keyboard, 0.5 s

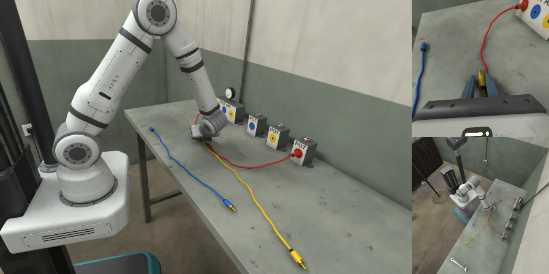R -4 473 884, -23 66 72, 95 0 30, 23. Base. Camera 494, 2 47 88, 100 -5 0

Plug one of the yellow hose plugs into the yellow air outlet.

> x23
